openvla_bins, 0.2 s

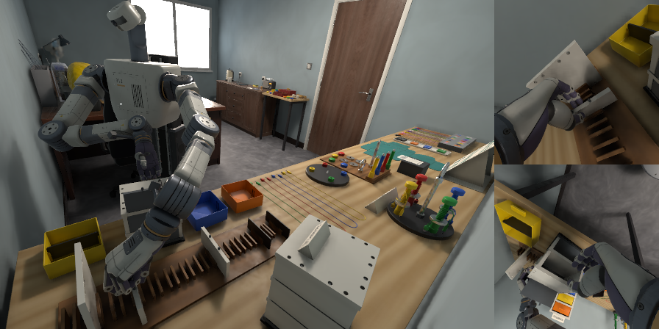R -355 27 768, 47 42 -78, -9 90 43, 27, tips 15 26 124, 21 68 125, 4 68 126, -12 69 122, -28 70 109. L -247 253 479, -8 89 44, 81 -20 56, 16, tips 15 -31 124, 23 -62 125, 6 -62 125, -10 -40 66, -21 -39 59. Base. Camera 1314, 8 -89 -44

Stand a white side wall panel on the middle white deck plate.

128 128 128 128 128 128 73 128 128 128 128 128 128 128 128 128 128 128 128 128 128 128 128 130 129 128 128 128 42 128 128 128 128 128 128 128 128 128 128 128 128 128 128 128 128 128 128
